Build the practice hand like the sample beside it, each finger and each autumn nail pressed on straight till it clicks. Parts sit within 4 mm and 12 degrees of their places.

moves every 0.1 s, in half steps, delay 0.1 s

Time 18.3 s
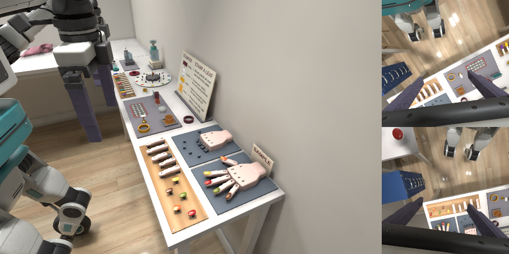C537 R454571348500600500495500600128e407516291 L428577426500600500494500600128e386521488

hold
B503500505
B512500517
B525501532
R505502504 B536502547
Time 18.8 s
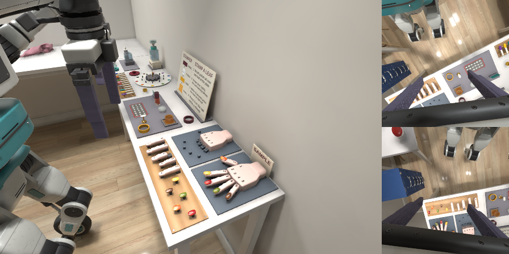C537 R458570353500600500491500600128e411516293 L429577430500600500491500600128e386521489

L503502505 B544502558
B549502565
R499500503 B550503568
R501502502 B549503566
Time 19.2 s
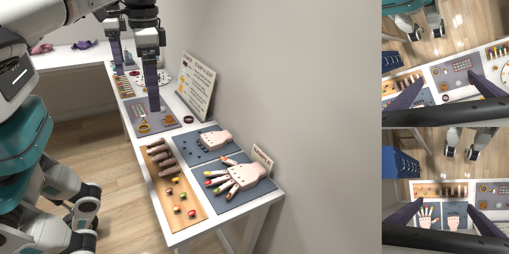C537 R480571379500600500473500596128e442516310 L437577450500600500473500596128e384521500

B544503560
B537502550
B527501537
R498498497 L498500497 B516501522
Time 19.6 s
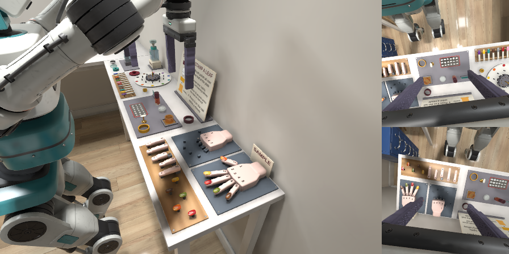C537 R495571408500600500457500590128e471516335 L442578470500600500457500590128e380521510

L500500496
hold
R498498497
hold
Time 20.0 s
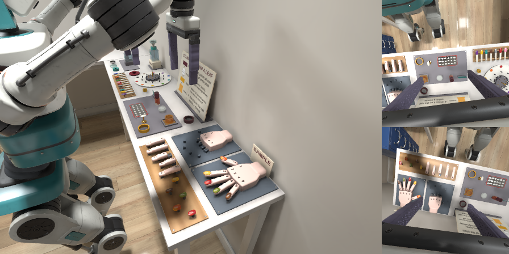C537 R497571412500600500455500589128e477516341 L441577473500600500455500589128e379521513

hold
hold
hold
R493516492500502500460
R485536483500502500460
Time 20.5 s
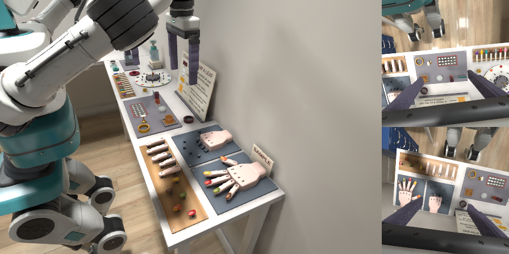C537 R497571412500600500455500589128e477516341 L442578473500600500455500589128e379521512

R479556473500502500460
R472572468500502500460
R466584462500502500460
R463590457500504500460e507528449
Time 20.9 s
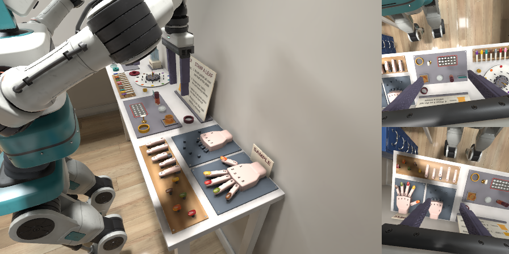C537 R492582407500600500456500590076e479520333 L442578473500600500455500589128e379521513

R462592455501504502473e504526451
R462594455
R461594458
R463594457498502501500
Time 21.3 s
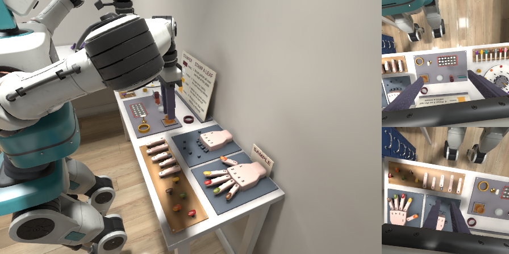C537 R484603397500600500458500591028e480527322 L442578473500600500455500589128e379521513

R464592459498504501500
R468588466e505530481
R480576477
R491560489
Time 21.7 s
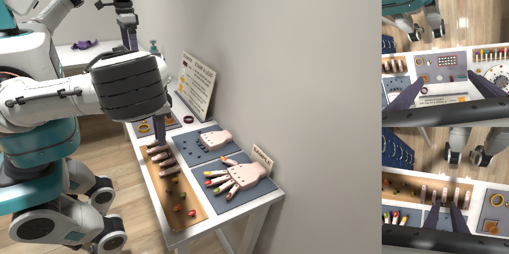C537 R476623389500600500460500592028e481535317 L442577473500600500455500589128e379521513

R497538495
R499520498
R500508500
hold
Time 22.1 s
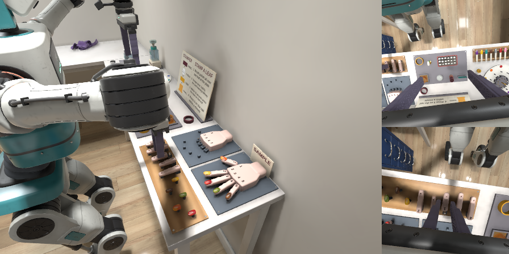C537 R475633387500600500460500592028e483539317 L442578473500600500455500589128e379521513

hold
hold
R500510500
R500522500
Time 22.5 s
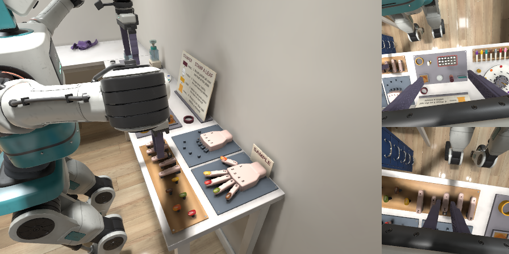C537 R475633387500600500460500592028e483539317 L442578473500600500455500589128e379521513

R500524500
R500518500
R500510500
hold
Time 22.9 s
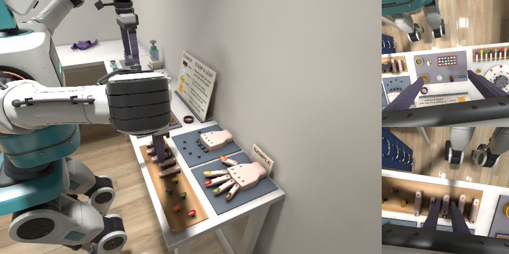C537 R475638387500600500460500592028e484542318 L442578473500600500455500589128e379521513

hold
hold
hold
R500500500500500500472
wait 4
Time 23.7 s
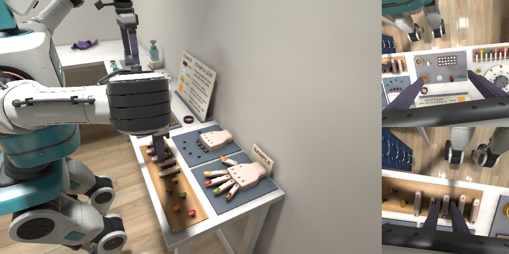C537 R475638387500600500460500592020e484542318 L442578473500600500455500589128e379521513

hold
R500498500
R500490500
R501478502502502499500
R508464509500516500500
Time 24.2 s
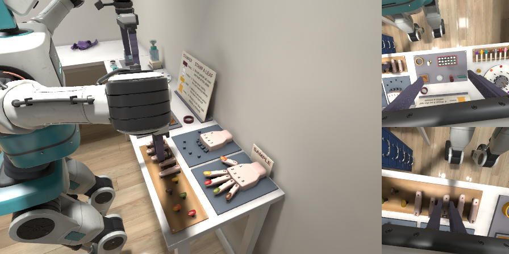C537 R475636387500600500460500592019e483541318 L442578473500600500455500589128e379521513

R518456519500530500500e497474511
R535468535500536500500e502478527
R547486549500538500500e508490544
R552496553500538500500
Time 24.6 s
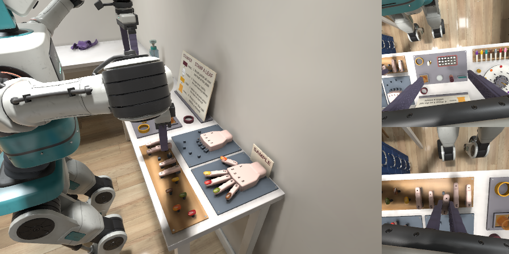C537 R480629393500600500481500598019e483537320 L442578473500600500455500589128e379521513

R553498555500538500500
R551500556502538499500
R551500556501536497500
R553502555501536497500
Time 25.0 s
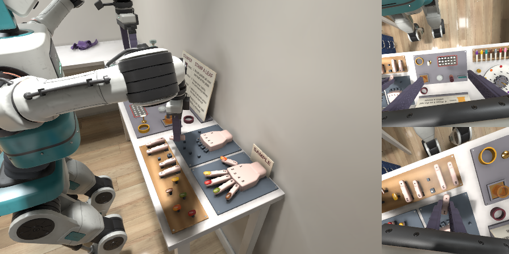C537 R492629405499600500511500599019e485538332 L442578473500600500455500589128e379521512

R553500555502538499500
R552500553502538499500
R552500553502536499500
R553502555501536497500e494510569
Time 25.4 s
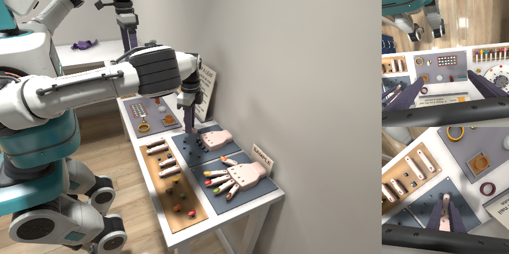C537 R503629417499600500538500592019e486541345 L442578473500600500455500589128e379521512

R553504550501536497500
R545518534502522499500
R537530515
R525528504
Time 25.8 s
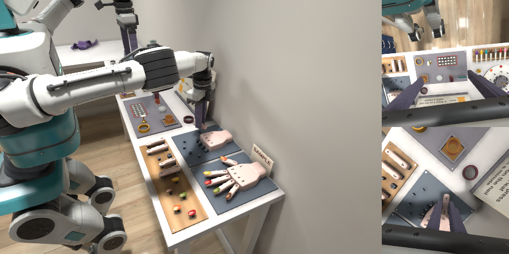C537 R514632426499600500556501583019e485545358 L442578473500600500455500589128e379521513

R513516499499500498500
R503506498
hold
hold
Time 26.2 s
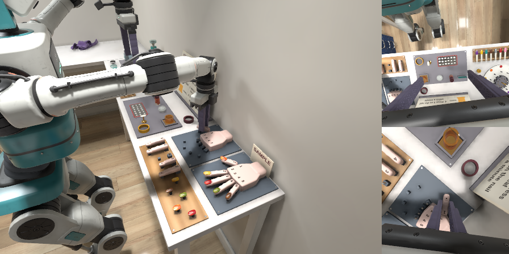C537 R516635426500600500556500583019e485548360 L442578473500600500455500589128e379521513

hold
R500500500
hold
R500504500
R503506501
R503508501
R500508500
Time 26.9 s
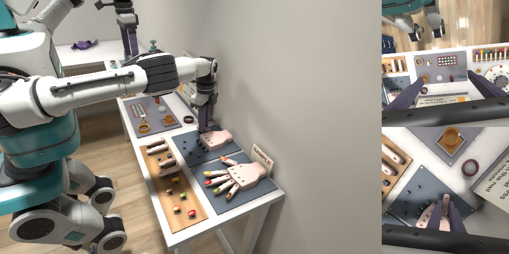C537 R516635426500600500556500583019e485549361 L442578473500600500455500589128e379521513

R500510500
R500510500
R500508500
R500502500
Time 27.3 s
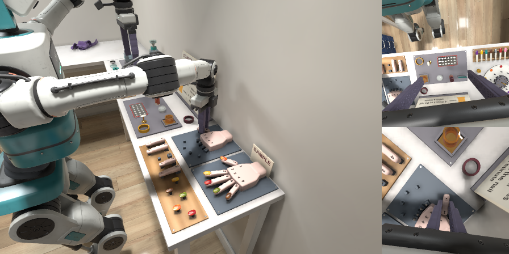C537 R517637426500600500556500583019e485550361 L442578473500600500455500589128e379521513

hold
hold
R500500500500500500510
hold
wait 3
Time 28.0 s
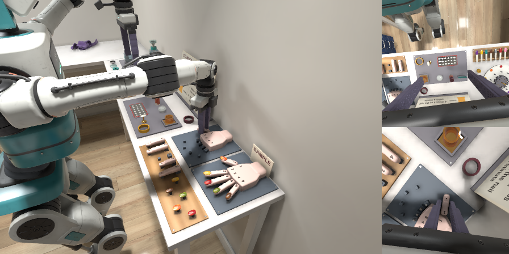C537 R517638426500600500556500583029e485550361 L442578473500600500455500589128e379521513

hold
R500492500
R500480500
R494466497500492500500
R482460490500476500500
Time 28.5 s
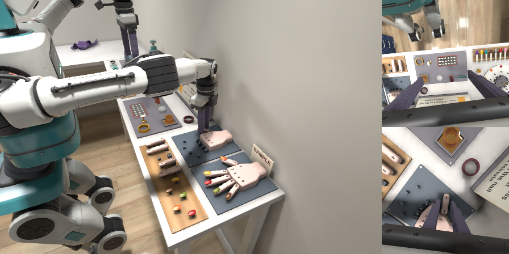C537 R517636426500600500556500583029e485549361 L442578473500600500455500589128e379521513

R470466481500464500500
R459482473500462500500
R452494470501462502500
R451500469501462502500
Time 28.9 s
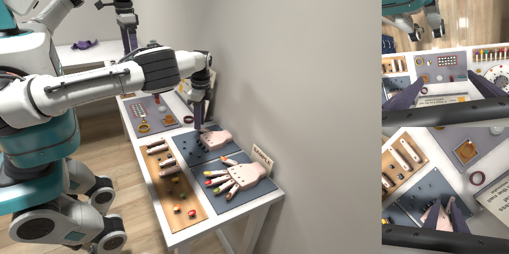C537 R510629422501600500536500593029e486543353 L442578473500600500455500589128e379521513

R450500467498462501500
R450500467498462501500e500486465
R449500470498464501500e498484466
R449500470500464500500e498490466
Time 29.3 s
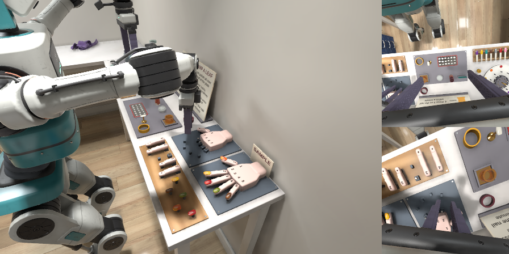C537 R499629415500600500507500600029e486540344 L442578473500600500455500589128e379521513

R451500469498462501500e498494466
R451500469499462503500e498494469
R451500469499464503500
R450502467498464501500
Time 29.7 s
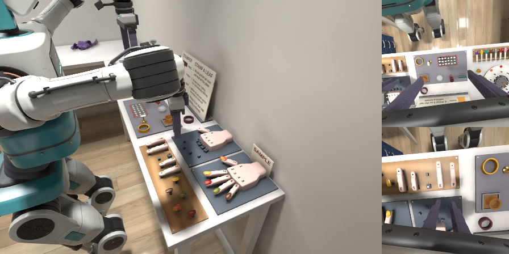C537 R488629408500600500479500598029e486538336 L442578473500600500455500589128e379521513

R449506470500470500500
R453516472
R463520477
R477518485
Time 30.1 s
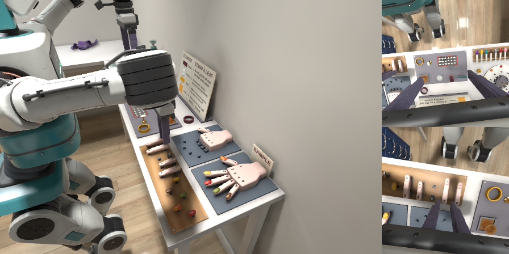C537 R478630401501600501459500591029e485538330 L442578473500600500455500589128e379521512

R489510493
R496504498
hold
hold
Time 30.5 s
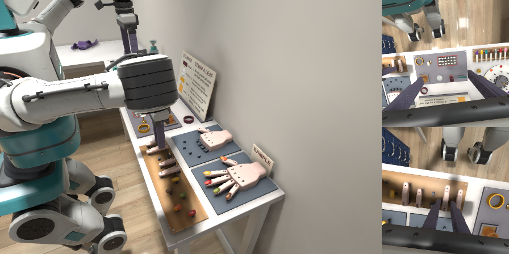C537 R474633399500600500460500592029e485539329 L442578473500600500455500589128e379521512

hold
R500512500
R500524500
R500524500
R500518500500498500500
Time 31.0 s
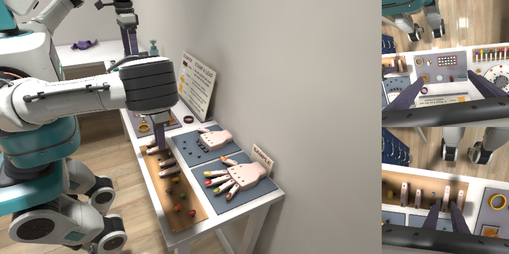C537 R474635399500600500460500592029e486541330 L442578473500600500455500589128e379521512

R500510500
hold
hold
hold
R500500500500500500472
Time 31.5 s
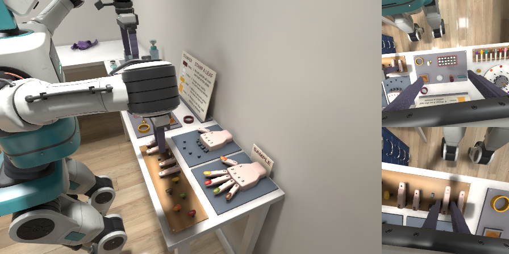C537 R474638399500600500459500591029e486542330 L442578473500600500455500589128e379521512

hold
hold
hold
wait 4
R500494500
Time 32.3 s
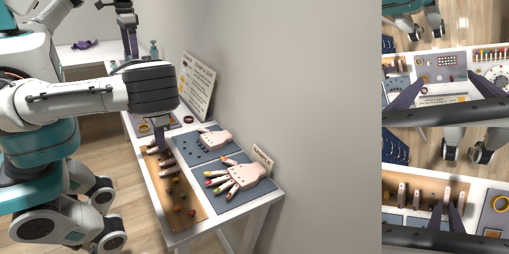C537 R474638399500600500459500591017e486542330 L442578473500600500455500589128e379521512

R500486500
R508472502500502500500e496480500
R519456505500504500500
R536458506500506500500
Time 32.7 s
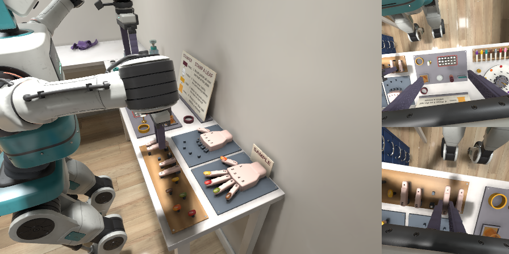C537 R476633399500600500460500592017e486540330 L442577473500600500455500589128e379521512

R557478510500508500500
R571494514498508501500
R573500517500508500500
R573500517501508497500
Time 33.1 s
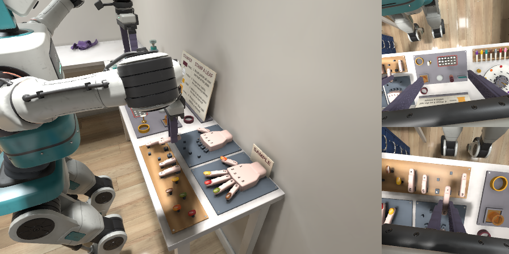C537 R488629402499600500465500594017e485539330 L442578473500600500455500589128e379521513

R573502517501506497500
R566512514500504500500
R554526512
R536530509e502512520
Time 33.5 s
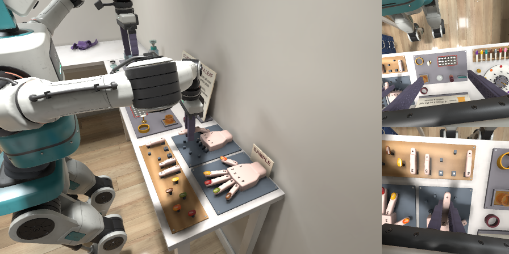C537 R503631405499600500469500595016e486542335 L442578473500600500455500589128e379521513

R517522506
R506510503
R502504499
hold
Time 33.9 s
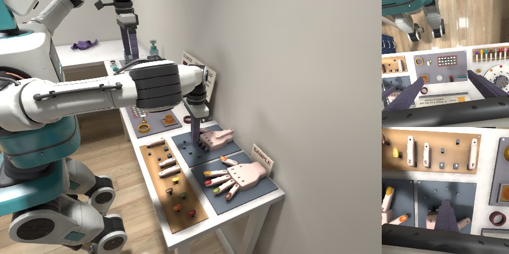C537 R507635406499600500469500595000e487544338 L442578473500600500455500589128e379521512

hold
R500482500500500500528
R504466500
R523458500500494500500
R547462500500488500500
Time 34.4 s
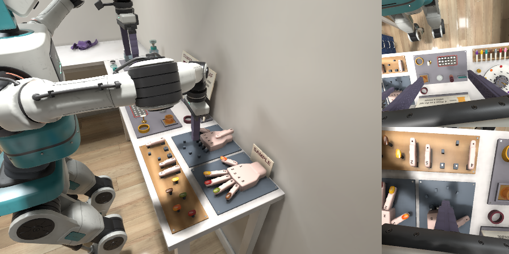C537 R507631406500600500469500595002e487543337 L442578473500600500455500589128e379521512

R565476503500484500500
R573494506500484500500
R572504511500484500500
R563508516499486498500
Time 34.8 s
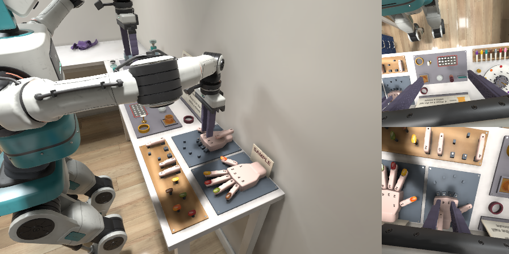C537 R520626407499600500459500591028e487544341 L442578473500600500455500589128e379521512

R544508516501492497500
R527506514
hold
R504502502499500498500
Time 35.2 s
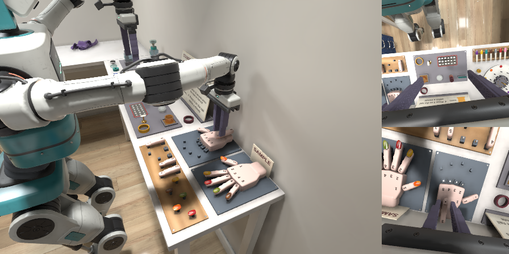C537 R531627410499600500453499588028e487548350 L442578473500600500455500589128e379521512

hold
R500500500
R500502500
R500512500
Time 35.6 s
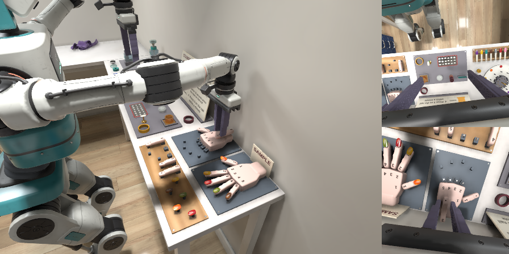C537 R531628410500600500453500588028e487548351 L442578473500600500455500589128e379521512

R500522500
R500524500
R500518500
R500510500
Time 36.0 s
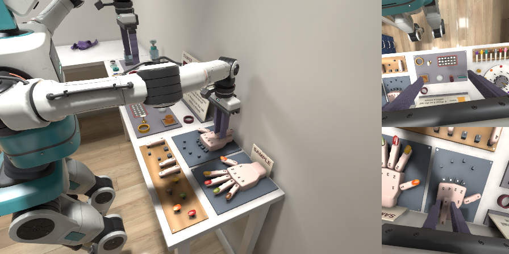C537 R531631410500600500453500588028e487550351 L442578473500600500455500589128e379521512

hold
hold
hold
R500500500500500500472
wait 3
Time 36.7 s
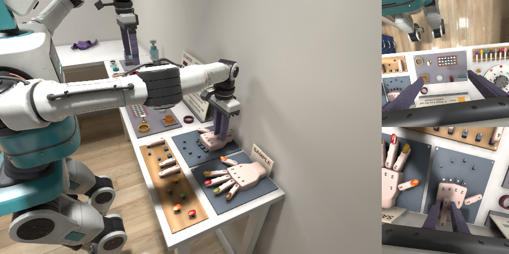C537 R531633410500600500453500588028e487551351 L442578473500600500455500589128e379521512

hold
hold
R500494500
R500484500
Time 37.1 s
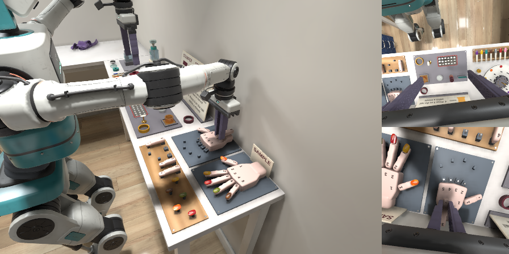C537 R531633410500600500453500588016e487551351 L442578473500600500455500589128e379521512

R490478499500502500500
R471480494500506500500
R454486490500508500500e501472462
R443496487501510502500e500472461
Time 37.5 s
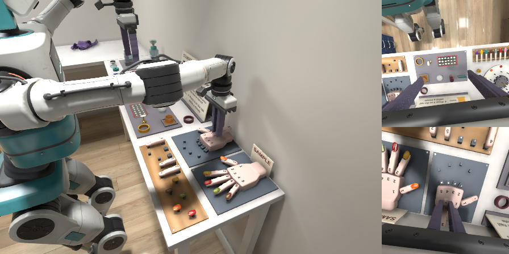C537 R527629409501600500455500590016e487548348 L442578473500600500455500589128e379521512

R438500486501510502500e500480461
R435502485499510503500
R435500485498510501500
R434502486500508500500
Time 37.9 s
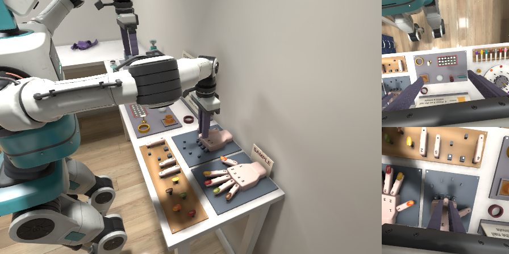C537 R513628406500600500462500593016e487543339 L442578473500600500455500589128e379521512

R435502488501508502500
R436504487499510503500
R452514489498508501500
R477528497
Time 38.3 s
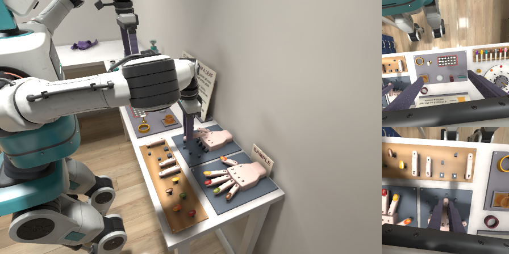C537 R499629403500600500469500595016e486541333 L442578473500600500455500589128e379521512

R496532500
R503524501
R505512501
hold
